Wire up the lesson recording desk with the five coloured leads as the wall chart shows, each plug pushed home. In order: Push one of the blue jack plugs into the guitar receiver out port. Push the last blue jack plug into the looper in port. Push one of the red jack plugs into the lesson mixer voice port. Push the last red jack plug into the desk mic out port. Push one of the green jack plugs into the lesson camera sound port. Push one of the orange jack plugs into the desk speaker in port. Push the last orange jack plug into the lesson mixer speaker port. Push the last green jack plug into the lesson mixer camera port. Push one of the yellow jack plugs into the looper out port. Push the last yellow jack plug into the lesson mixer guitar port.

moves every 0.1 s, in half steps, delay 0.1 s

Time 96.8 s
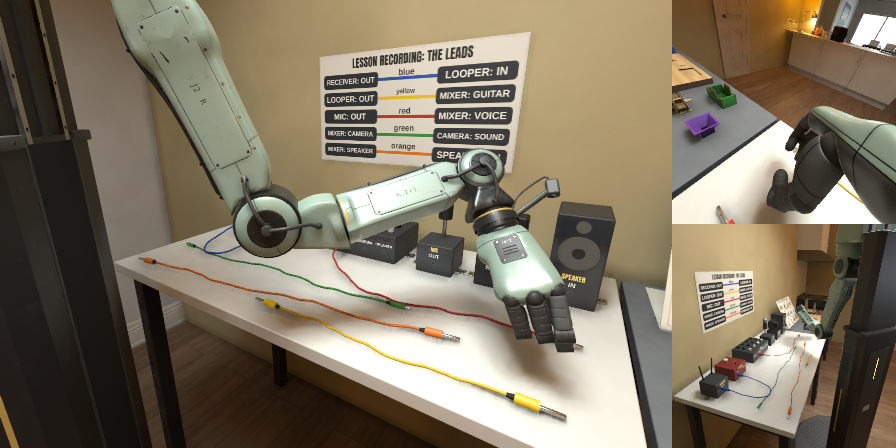C517 R579579362540592494478504403021t522528629i523584630m508552589r487549580e475542385

R523502545498496500500
R532508560498494500500
R537520569498494500500
R540528574498494498500
R535532567498494498500
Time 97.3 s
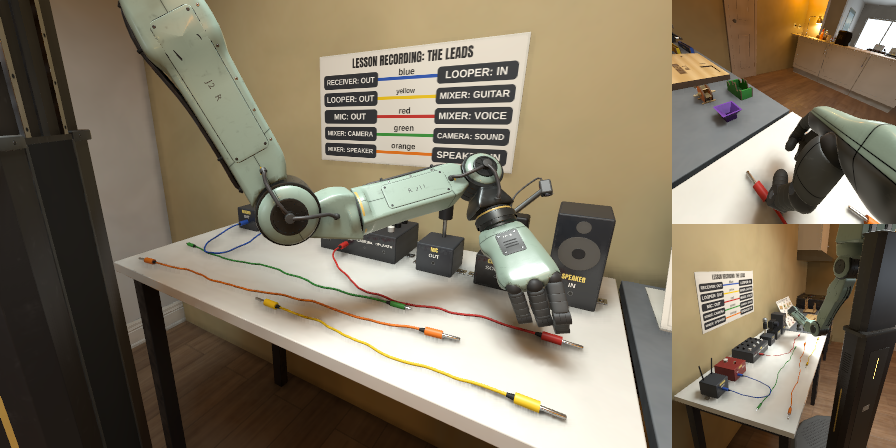C517 R588584378541591494483501402021t522528629i523584630m508552589r487549580e483539391

R527530555498496498500
R520524538500496498500
R512516524500496500500
R504510511
hold
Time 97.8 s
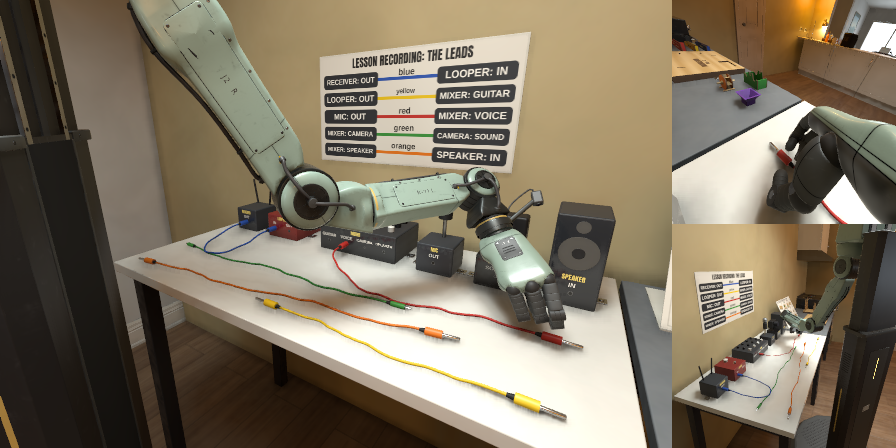C517 R593590388542591494486500401021t522528629i523584630m508552589r487549580e488535396

hold
hold
hold
R497506491500506500500t500503500i500497500
R497512483500512500500t500504500i501495500
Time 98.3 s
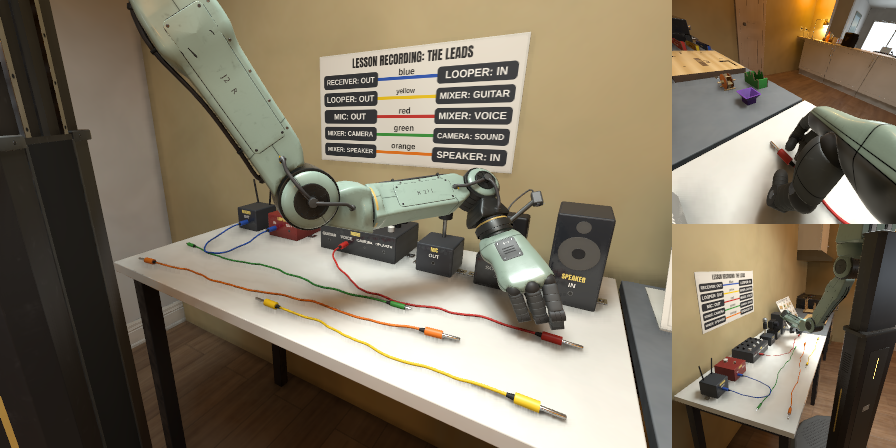C517 R593590388542591494485500401021t522529629i523584630m508552589r487549580e488535396

R494520475500516500500
R493530472500518500500t500503500i501495500
R495532481500512500500i500495500
R499528492500506500500t500502500i500495500
R500516498t499502500i500495500
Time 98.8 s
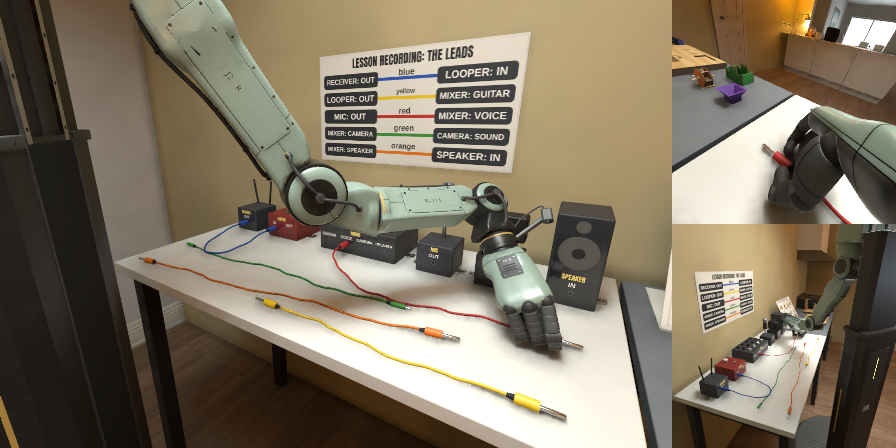C517 R591598381541591488472500404011t523534629i524575630m508552589r487549580e491533395

Rt500503500i501495500
R498504500t500503500i501495500
Rt500504500i501495500
Rt499504500i500495500
Rt499501500i500498499
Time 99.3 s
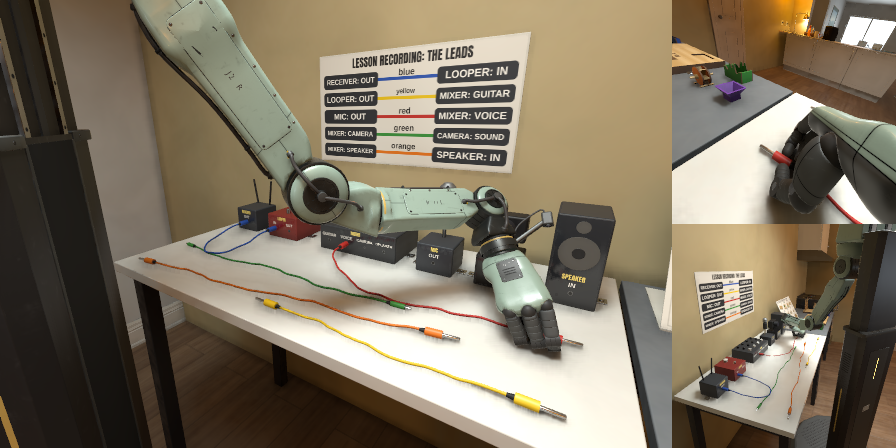C517 R592598382541591488472500404004t523537629i525569631m508552589r487549580e492533395

Rt500507497i501493496m500500497r500500497
R498502500t501513494i503489493m500499496r500500496
R498490500t501514494i502488493
R498472500t502515494i502487493m500500496r500500497
R495452505500496500500t502510497i501490496m500500496r500500497
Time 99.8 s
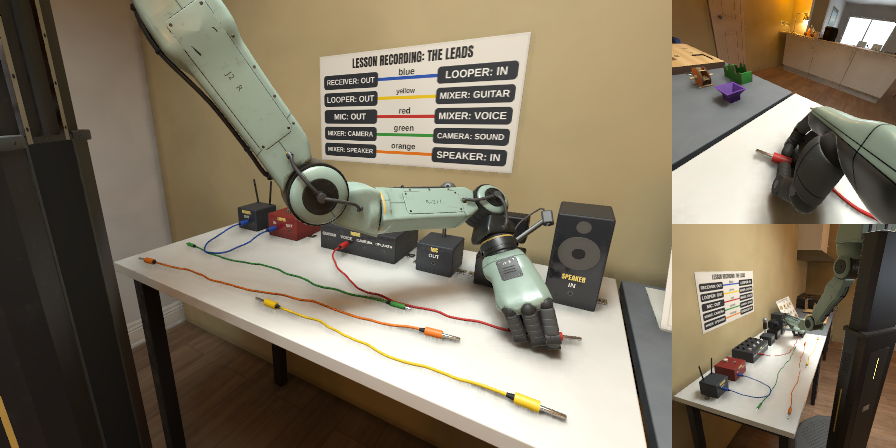C517 R591595381541591488472500404000t522540627i525567630m508552585r487549575e491534395

R487442514500490500500t502505499i501494498m500500496r500500497
R475454528502480500500t502506498i501493497m500500496r500501497
R462474542502470502500t502508496i502491495m500500496r500501497
R455486549502466502500t502510495i502490494m500500496r500501497
R457490549502466502500t502511495i502489493m500501497r500501497
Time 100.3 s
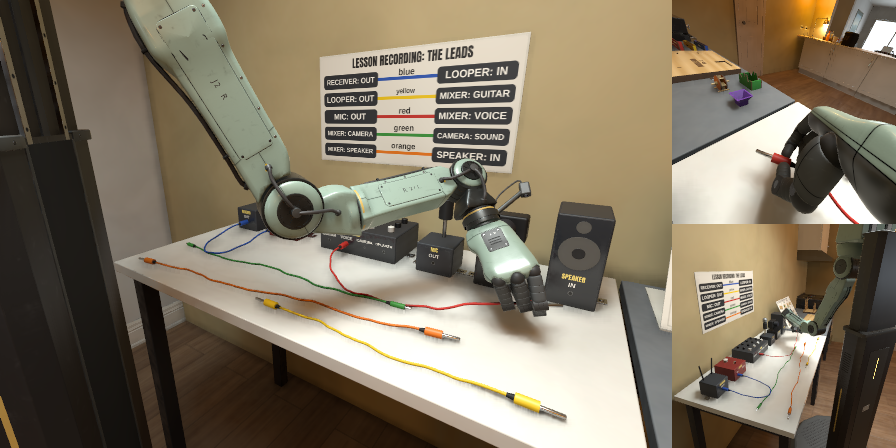C517 R583585391541591499493502400000t522540628i525567631m508552578r487550570e477541394

R457494549502466502500t502513495i502488493
R457496549504466503500t503514494i503486492m500502499r500501498
R457496547504466503500r499501499
R457496547504466503500t503515494i503485492
R459500550504466503500
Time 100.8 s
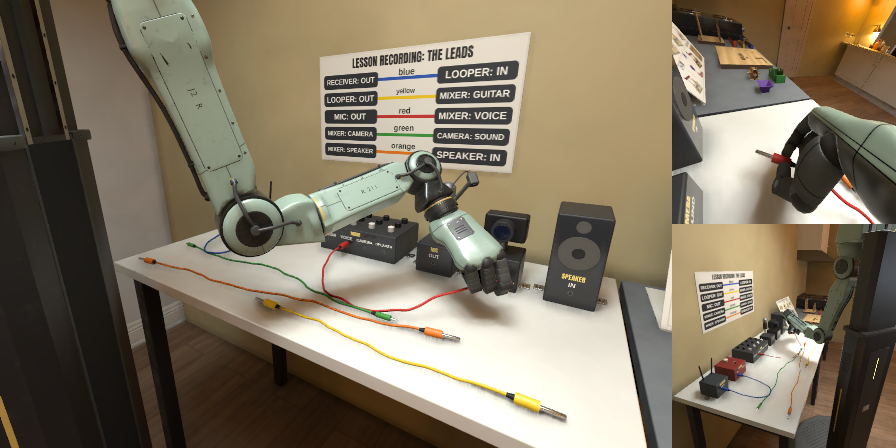C517 R571583405537592514526504403001t522540628i525567631m508554576r486551568e462546390

R459502550502466502500
R459502550502464502500
R459504548502464502500
R459506548501466504500
R459506550503466505500
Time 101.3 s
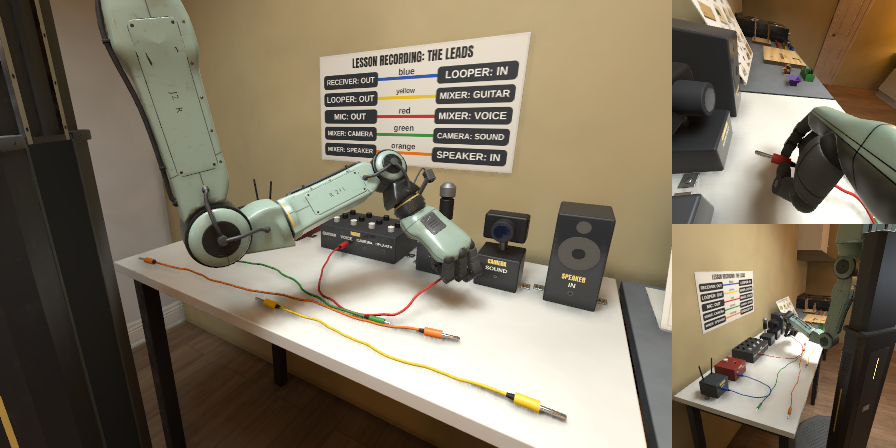C517 R559584419527593525556506417001t522541628i525567631m508554576r486551568e450548386

R459508550503466505500
R462512546502468502500
R470520542502472502500
R479528537502478502500
R490530525
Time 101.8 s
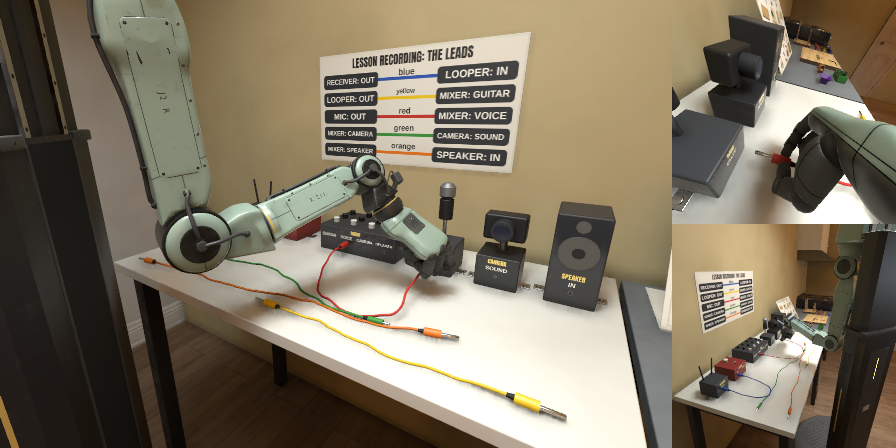C517 R550589432517593532576508436001t522541628i525567631m508554576r486551568e444549383

R500524514500496500500
R503512505t504513494i502487492
R502504500t503509496i501490495m500500499r500501499
Rt503507497i501493496
hold
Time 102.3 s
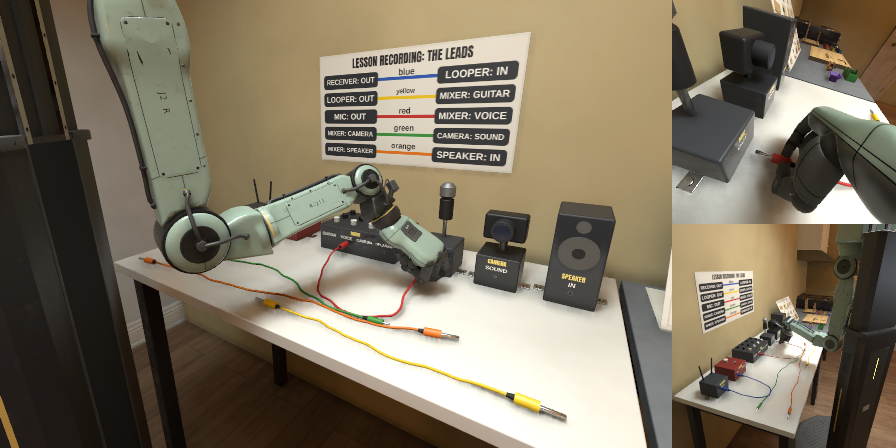C517 R550592434516593532578508437002t522540629i524567631m508554575r486552567e444549383

hold
hold
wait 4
R501498504502496500500
R505496509502492500500
R508494510500490500500
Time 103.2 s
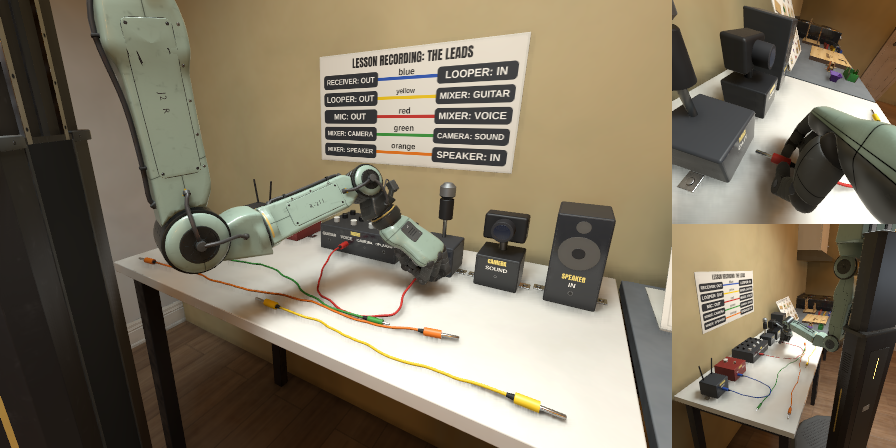C517 R550592435516593533578509439002t523540629i524567631m508554575r486552567e444549383

R510494512500488500500
R510496514502492500500
R509500516502496500500
R508502514504498499500
R507502509507500495500
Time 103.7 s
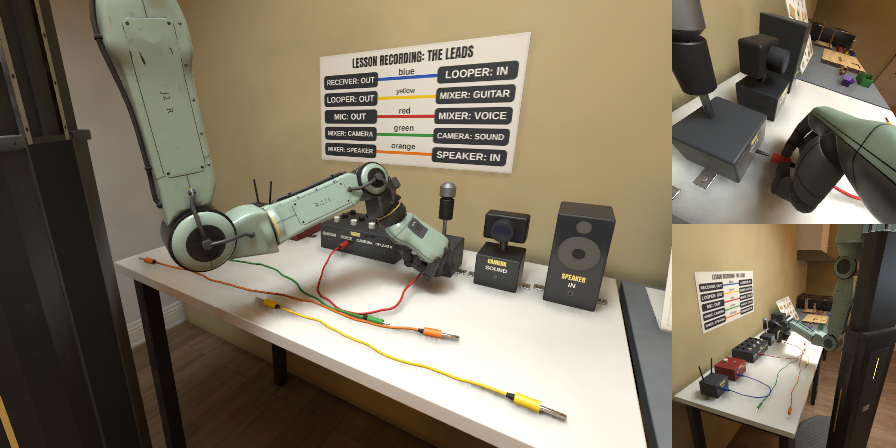C517 R553591439513593535583509445002t523540629i524567631m508554575r486552567e446548385

R505504507507502495500
R503504507507504495500
R505500509505506497500
R506500511500506498500
R508500512500506500500i502492495m500500501
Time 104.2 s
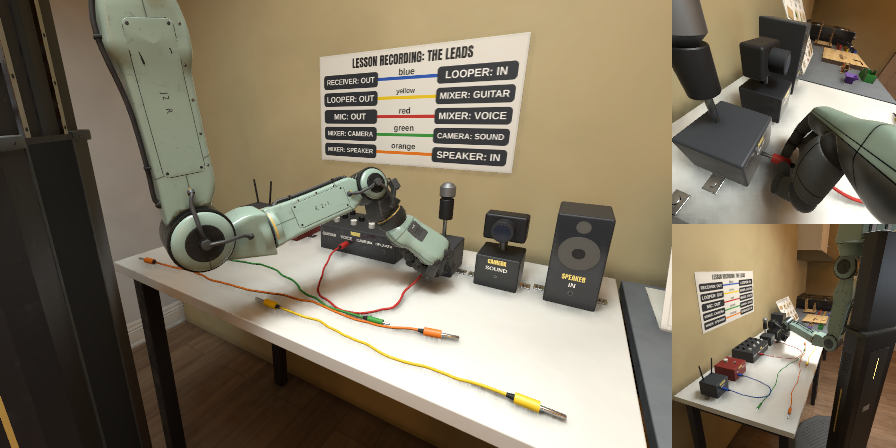C517 R554592441517590539582509443001t523540628i525567631m508554575r486552567e446548385

R508500512500506500500t503509497i502490495r500500501
Rt503511496i502489494
Rt503512495i502487493
Rt503514494i503486492
R501500504t503515493i503485491
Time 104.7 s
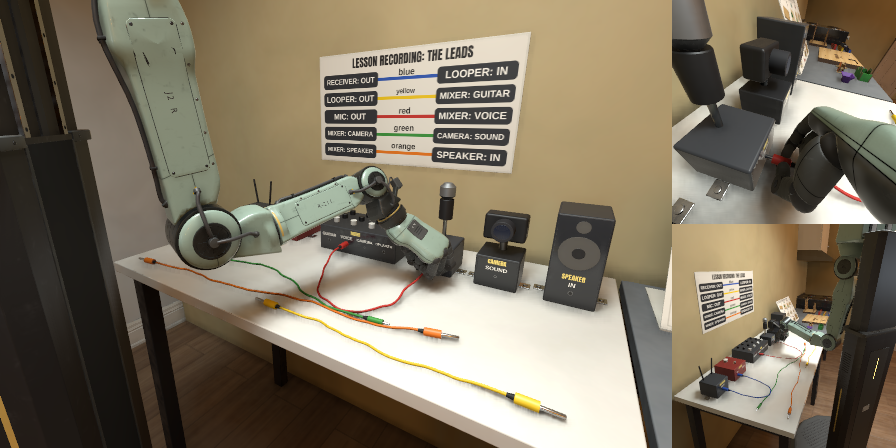C517 R555592442519590539580509440001t523540629i524567631m508554576r486552568e447548386

hold
Ri503485490
hold
Rt501508497i500492495
R502500502t499500500i500499500
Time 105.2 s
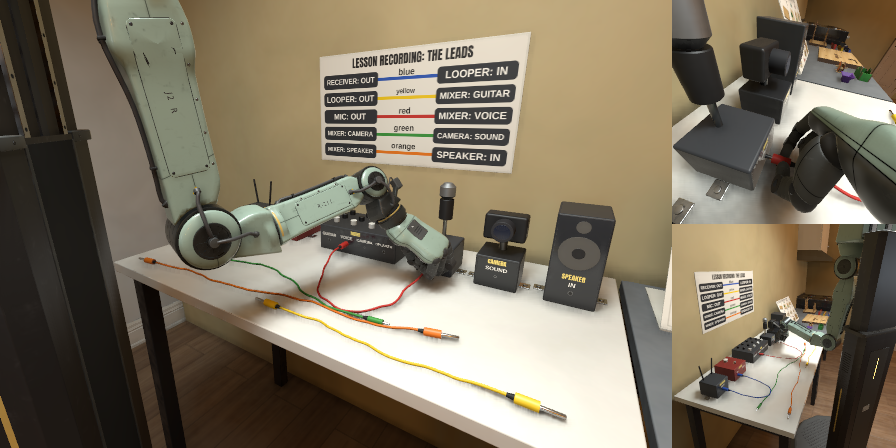C517 R555592442519590539580509440001t523540629i525567631m508554576r486552568e447548386

R500500502t500499500i500501500
hold
Rt501499500i500501500
Rt500498500i500501500
R497502495t500495500i500504499
R490502488t500496500
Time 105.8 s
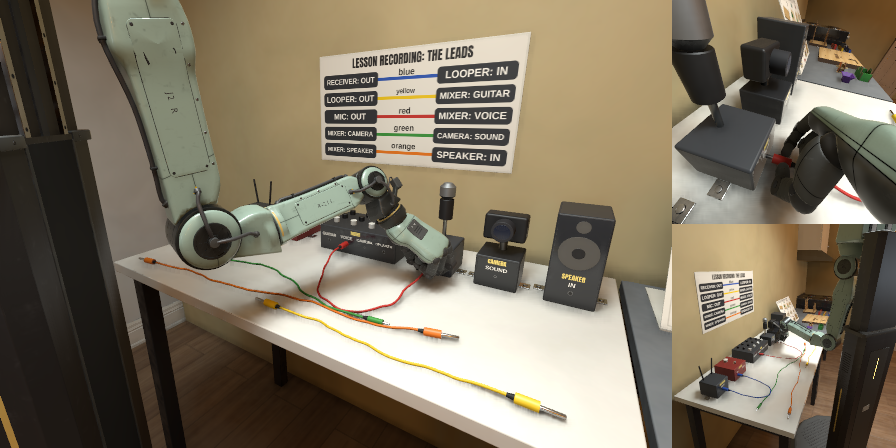C517 R555592442519590539580509440005t523538629i525570632m508554576r486552568e447548385

R487502483t500499500i500503500
R487502482t500502500i499503500m500499506r500498505
R490504486t500503500m500499507r501497508
Ri499501500m500500507r501497508
Rm499500507r500499506
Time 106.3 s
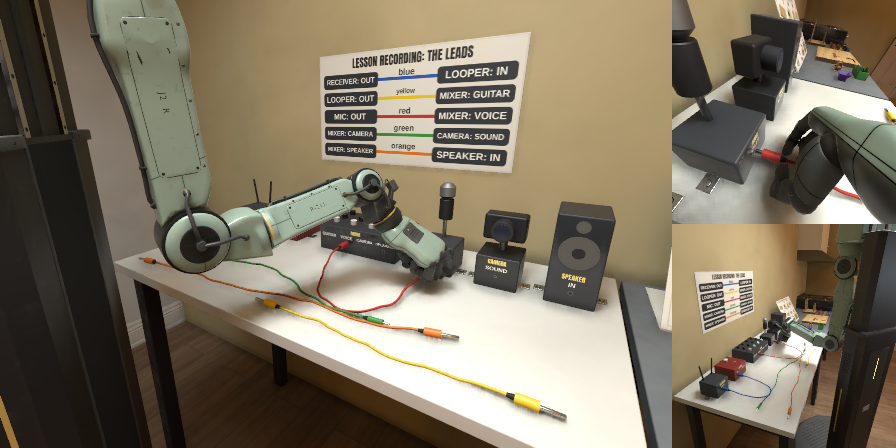C517 R552593438519590539580509441008t523537629i525575631m508553582r486550574e444549383

Rm499499506r500499504
hold
R500500498t500503500i500496500m500500502r500500502
R499500496t500504500i500495500
Ri500494500
